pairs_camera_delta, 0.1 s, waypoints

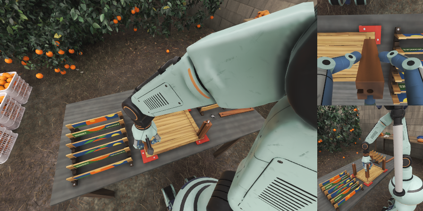R -53 155 547, 0 63 78, -98 -17 14, 35, tips 0 -26 147, 21 13 147, -22 12 147. Base. Head -18 52. Camera 721, 0 -62 -79

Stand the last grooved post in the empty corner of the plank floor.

position x=+0 y=+25 z=+32 rotation rx=+0.7 ry=-0.5 rz=-0.3 grip=-15 thumb thumb_x=+0 thumb_y=+5 thumb_z=-2 index index_x=-4 index_y=-5 index_z=-2 middle middle_x=+2 middle_y=-2 middle_z=-1 | base forward=+0 left=-1 turn_left=+0.0 | head pan=+0.9 tilt=-0.1
